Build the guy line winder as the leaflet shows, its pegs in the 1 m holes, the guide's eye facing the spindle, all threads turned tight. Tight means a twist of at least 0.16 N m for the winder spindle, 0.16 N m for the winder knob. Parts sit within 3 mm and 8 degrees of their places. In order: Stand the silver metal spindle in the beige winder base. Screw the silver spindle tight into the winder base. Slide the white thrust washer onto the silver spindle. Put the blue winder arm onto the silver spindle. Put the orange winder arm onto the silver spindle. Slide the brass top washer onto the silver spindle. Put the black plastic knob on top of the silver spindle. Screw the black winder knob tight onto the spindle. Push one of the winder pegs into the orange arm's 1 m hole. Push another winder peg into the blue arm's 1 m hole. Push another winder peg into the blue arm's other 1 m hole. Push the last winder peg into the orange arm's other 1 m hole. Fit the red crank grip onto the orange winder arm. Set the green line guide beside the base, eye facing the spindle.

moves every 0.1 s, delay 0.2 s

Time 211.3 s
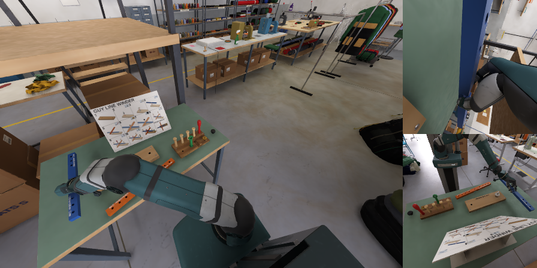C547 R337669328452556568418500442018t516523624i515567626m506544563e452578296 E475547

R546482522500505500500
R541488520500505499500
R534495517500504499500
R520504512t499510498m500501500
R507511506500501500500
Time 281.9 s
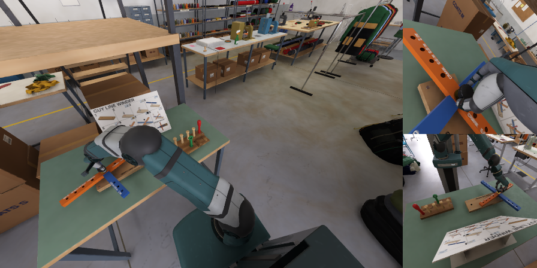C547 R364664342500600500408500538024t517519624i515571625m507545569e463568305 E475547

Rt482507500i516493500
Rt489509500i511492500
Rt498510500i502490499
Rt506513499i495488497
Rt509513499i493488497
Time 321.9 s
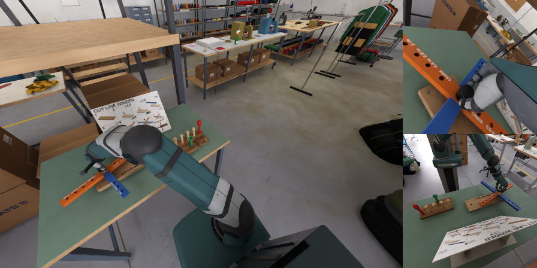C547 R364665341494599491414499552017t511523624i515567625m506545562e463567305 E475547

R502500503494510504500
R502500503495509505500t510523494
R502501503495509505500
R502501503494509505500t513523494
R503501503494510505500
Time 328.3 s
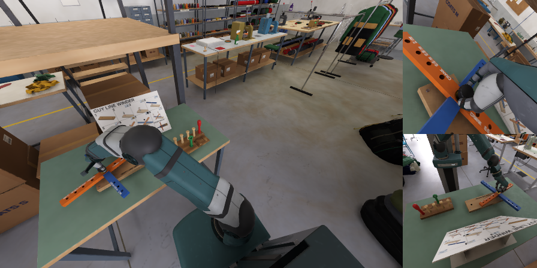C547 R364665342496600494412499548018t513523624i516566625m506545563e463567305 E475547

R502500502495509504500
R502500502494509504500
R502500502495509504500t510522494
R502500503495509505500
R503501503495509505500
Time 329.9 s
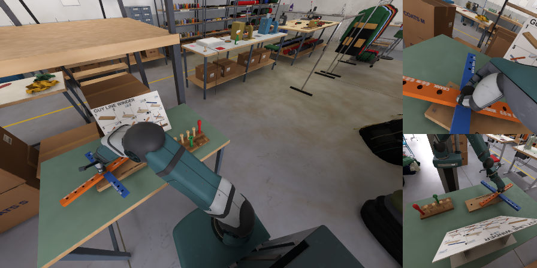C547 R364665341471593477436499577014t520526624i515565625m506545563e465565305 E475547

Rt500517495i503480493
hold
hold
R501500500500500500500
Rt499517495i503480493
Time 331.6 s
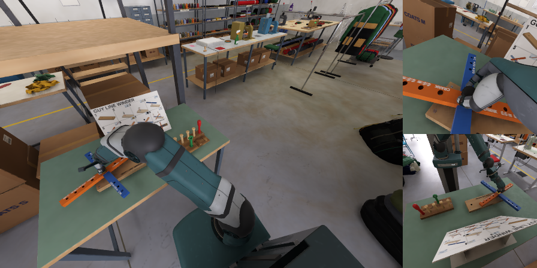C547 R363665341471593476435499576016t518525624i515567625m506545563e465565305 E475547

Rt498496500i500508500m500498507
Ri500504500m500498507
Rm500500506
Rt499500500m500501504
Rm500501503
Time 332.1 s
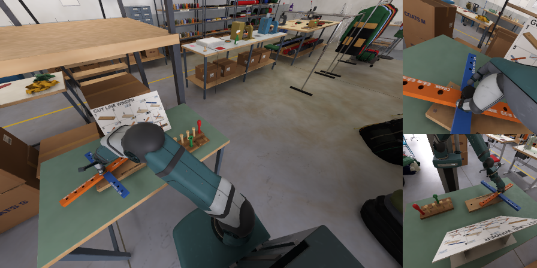C547 R363665341471593476435499576024t516519624i515575625m506542570e465565305 E475547

hold
hold
Rt499497500i500503500
hold
hold
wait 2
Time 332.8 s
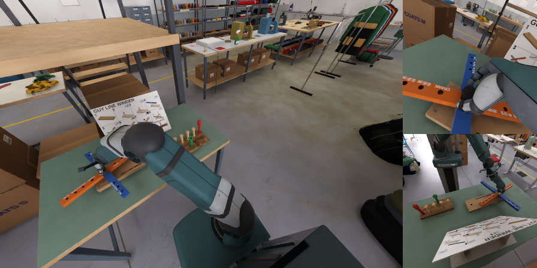C547 R363665341471593476435499576029t515516624i515577625m506543574e465565305 E475547

hold
R504492504499502500500
R510485508
R517481511503499499500
R522481512507496499500t500502500i500499500
R528488513510493498500t500501500
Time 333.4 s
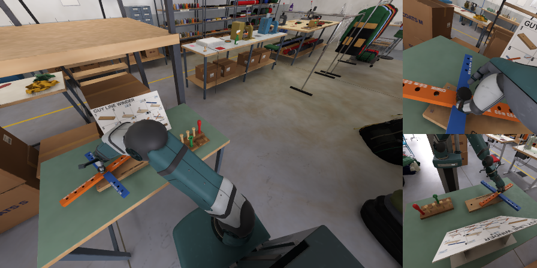C547 R367659344471593478436498577029t515516624i515577625m506543574e468561305 E475547

R534497515513491497500
R537502515515490496500t500505500i500496500
R537502515515490496500t500500501i500499500
R537502515515491496500t501506500i501494500
R537502516515491495500t501500500i500499500
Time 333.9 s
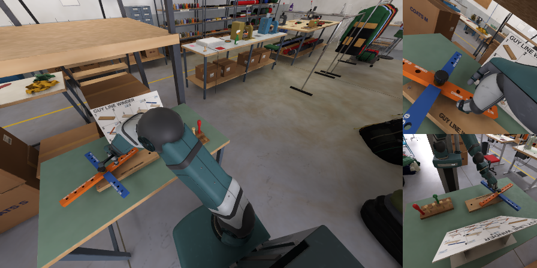C547 R385657352478597497424484563024t515520624i515575625m506543574e479553305 E475547

R537503516515491494500t500499500
R537503516515492494500t500499500
R537502516516493494500
R537503516516493494500t500501500i500499500
R537503516515493493500t500505499i500495499m500500499
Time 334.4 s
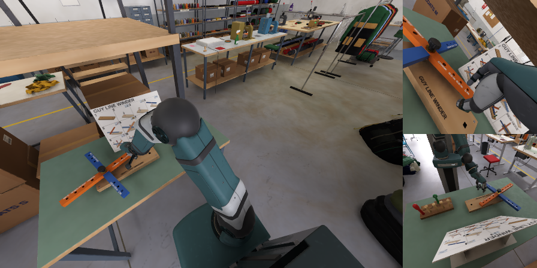C547 R405658361485596523414476544023t515520624i515573625m506543574e487548305 E475547

R537503516515494492500t499500500i499500500m500500501
R536503516515494492500t500505499i500496499m500500499
R537504516515495492500t500499500i500501500m500500501
R537504516515495491500t501504500i501496500m500500499
R537503516515495491500t500498501i500502501m500500501
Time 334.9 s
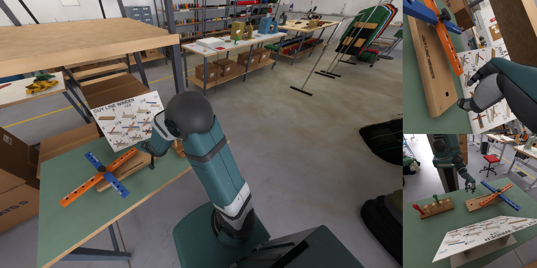C547 R425660370494587549406478527018t515523624i515570625m506543573e493546307 E475547

R537504516515496490500t500506499i500495499m500500499
R537504517515497490500t500499500i500501500m500500501
R537504517515497489500t500504499i500496499m500501500
R536505517514498489500t500498501i500503501m500500501
R533506518513499490500t500504500i500496500m500501500
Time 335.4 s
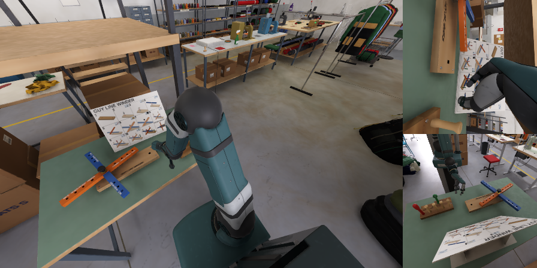C547 R444661379503570571402490514016t515525624i516569625m506543574e497546310 E475547

R529508519511500491500t500511498i501490498m500500497
R519509518506501494500t500499500i499500500m500500501
R508508514502502498500i499504501m500500501
R503505508
hold
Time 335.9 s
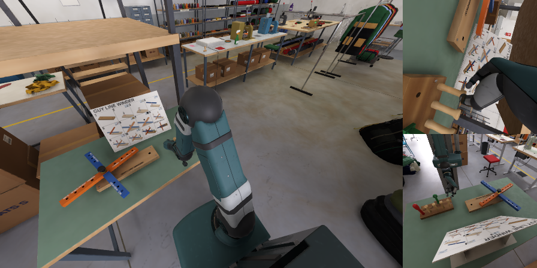C547 R456665388511557581401500513012t515528624i515567625m507543574e498549318 E475547

hold
hold
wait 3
R501500501
hold
hold
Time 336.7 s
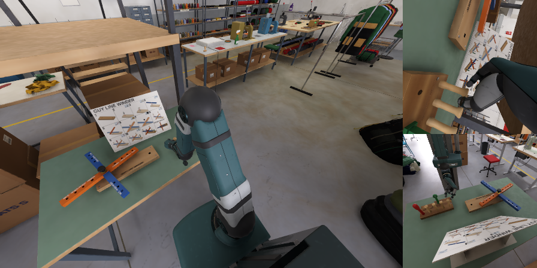C547 R457665389512557581401500514017t515525624i515569626m507544574e498549318 E475547

hold
R494503502500499500500
R490506504
R492509508
R497510511500501500500
R500509512
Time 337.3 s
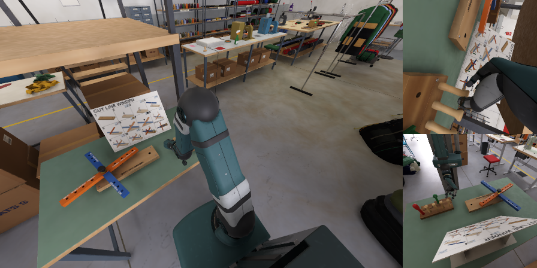C547 R454667391511557581401500513017t515525624i515569626m507544574e495552321 E475547

R501507510500501500500
R501503506500501500500
R501501502
hold
Rt500505500i500494500
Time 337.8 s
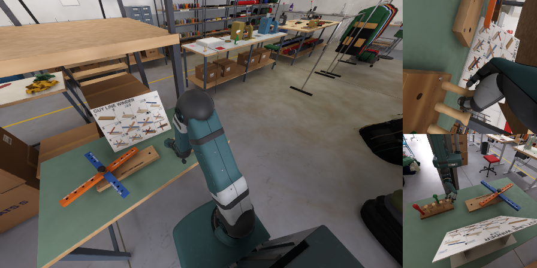C547 R454671395513557581401500515017t515525624i515569626m507544574e494555324 E475547

hold
Ri501494499
Rt500504500i501493500
hold
Rt500503500
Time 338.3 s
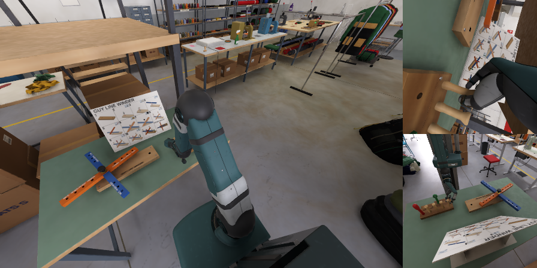C547 R454671396513557581401500515008t515530624i516562625m506544574e494555324 E475547

Rt500499500i500497499
Rt500504499i501494498
Rt501509497i502490496m500500497
Rt501514496i502488496
Rm500500497
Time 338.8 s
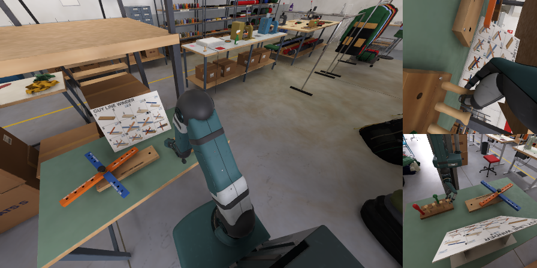C547 R454671395513557581401500515005t515531624i516558625m507544573e494555324 E475547

Rm500500497
Rm500500497
Rm500500497
hold
R500499500m500500497
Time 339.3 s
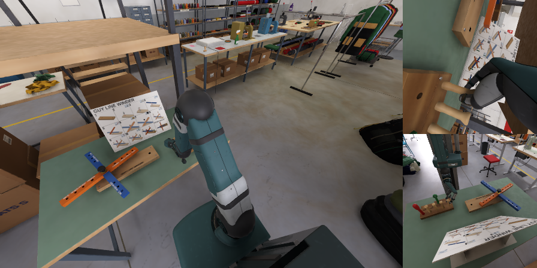C547 R454671395513557581401500515004t515532624i516558625m507544568e494555324 E475547

R500492500
R499484500
R497477498500499500500m500500497
R491474497500498500500
R476479493500495500500
R460485488500492500500
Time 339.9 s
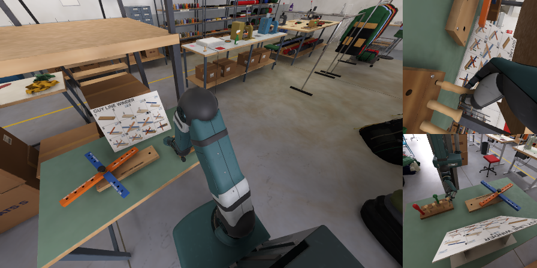C547 R453663395512557581401500514004t515532624i516558625m507544565e498549318 E475547

R452488485500490500500
R450488484500490500500
R450488484500490500500
R449489483500491500500
R448489483499491501500
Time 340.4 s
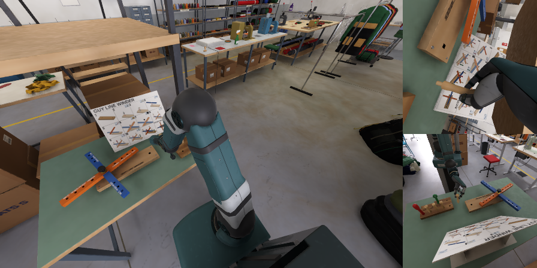C547 R430655389499557582400501499004t515532624i516558625m507544563e493548312 E475547

R448488483500491501500
R449488483500491500500
R450489483500492500500
R456493484500493501500
R464499487500495501500
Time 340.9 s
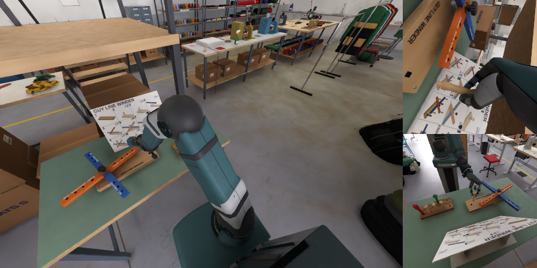C547 R403649380486557581402501482004t515532624i516558625m507544563e485551309 E475547

R479507492500497500500
R492512496
R498509497
R500503498
R500500499500500500500
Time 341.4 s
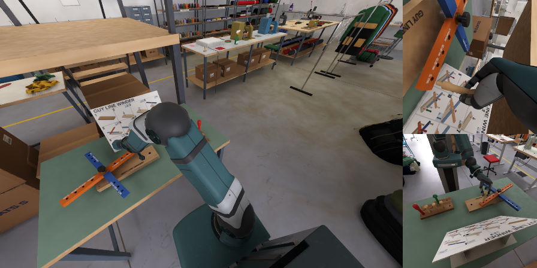C547 R390651376481557580403500476004t515532624i516558625m507544563e479555309 E475547

hold
hold
R500502501498501501500
R501504502496503502500
R501505501t502512496m500501499
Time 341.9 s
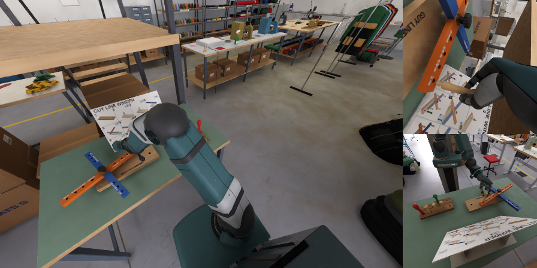C547 R390651376481558579403500477004t515532624i516558625m507544563e479555309 E475547

R500505500
R500505500
R500505500
R500506500
R500506500
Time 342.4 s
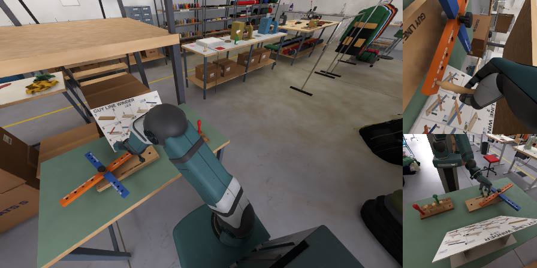C547 R390654376481560578402498478004t516532624i516558625m507545563e478556310 E475547

R500505500
R500505500
R500505500
R500506500
hold
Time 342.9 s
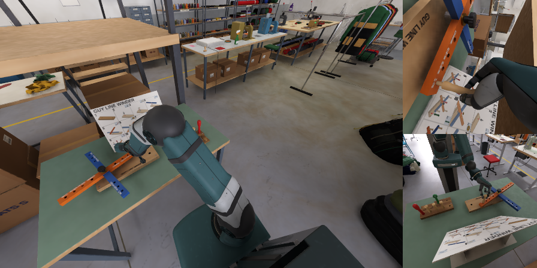C547 R390657376481560578402498478004t514532623i516558625m507545563e476557311 E475547

R500499500
Rt505511497
hold
hold
hold
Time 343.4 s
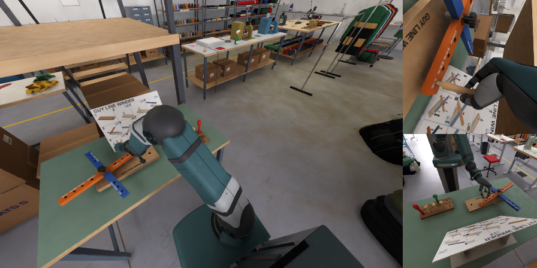C547 R390657376481560578402498478004t515532623i516558625m507545563e477557311 E475547

hold
R501495500
R501490500
R500488500
R500490500
R500494500
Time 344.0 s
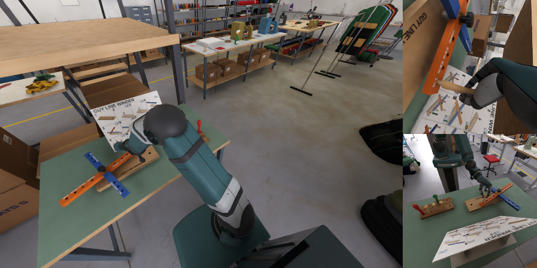C547 R390653376482560578402498478004t517532624i516558625m507545563e478556310 E475547

hold
hold
hold
R500501501501499498500
R499503501503496494500
R499505501504496493500
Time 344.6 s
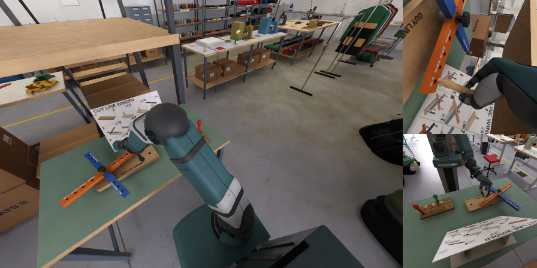C547 R390652376482560578402498478004t517532624i516558625m507545563e479555310 E475547

R500505500503497495500t500511497
R500505500
R500505500
R500505500
R500505500
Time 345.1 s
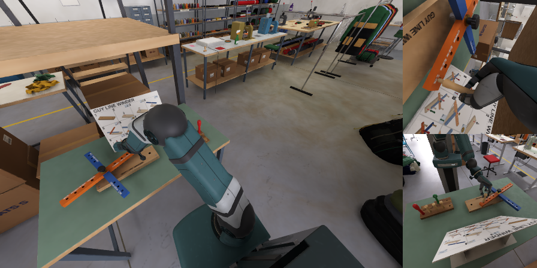C547 R390654377482557580404507474004t517532624i516558625m507545563e478556310 E475547

R501505500
R501505500
R500505500
R500506499
R500500500
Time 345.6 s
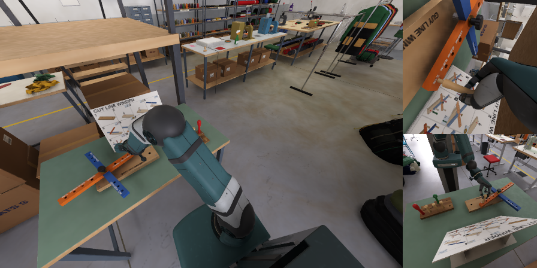C547 R390657377482557580404507474004t516532624i516558625m507545563e476557311 E475547

hold
hold
hold
hold
hold
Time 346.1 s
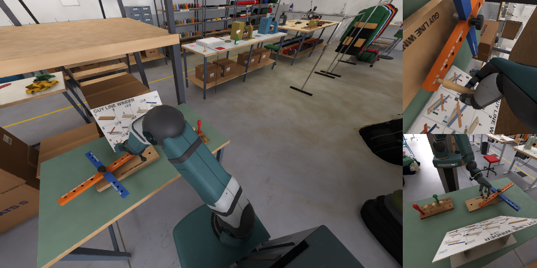C547 R390657377483557580404507474004t515532624i516558625m507545563e477557311 E475547

R500495499
R500490499
R500488500
R500490500
R500494501
hold
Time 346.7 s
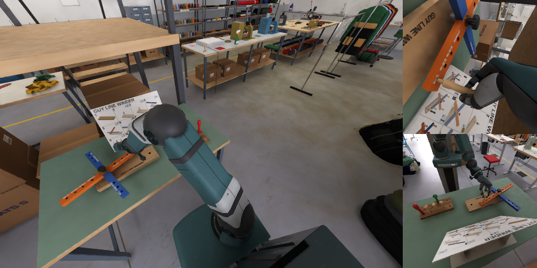C547 R390653377482558580404507474004t516532624i516558625m507545563e478555310 E475547

hold
hold
R501501499
R501503498
R500504498
R500505499
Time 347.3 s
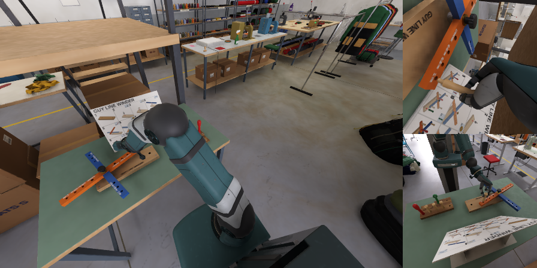C547 R390652376482558580404507474004t516532624i516558625m507545563e479555309 E475547

R500505499
R500505500
R500505500
R500505500
R501505500
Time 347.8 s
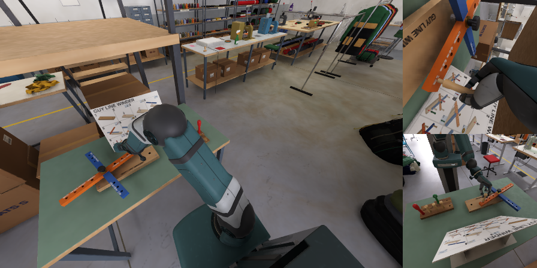C547 R390655376482558580404507473004t516532624i516558625m507545563e477556310 E475547

R501504500
R500504500
R500505500
R500505499500500500500
R500500500
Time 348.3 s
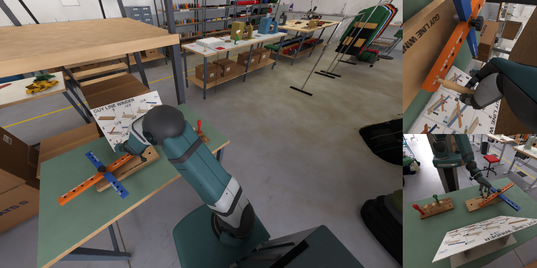C547 R390657376482557580404507473004t515532624i516558625m507545563e476557311 E475547

hold
hold
hold
hold
hold
